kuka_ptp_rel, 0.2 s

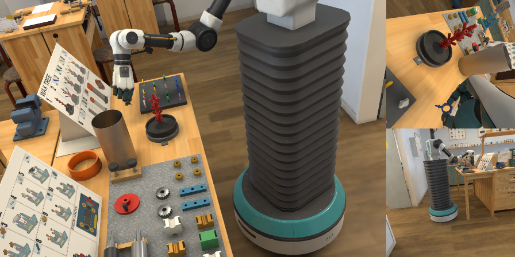R joints 36 6 78 27 -91 -77, 592 -235 942, 25 -26 -93, 30 94 -18, 8, tips 15 30 124, 15 63 125, 7 44 68, -10 41 61, -21 40 55. Torso joints 430. Base. Camera 897 952 1657, -34 -72 -60, -83 53 -16

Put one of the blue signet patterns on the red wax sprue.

PTP_REL {A1 8.87, A2 -3.22, A3 -12.48, A4 3.51, A5 -3.95, A6 -5.95}
GRIP(0.0)
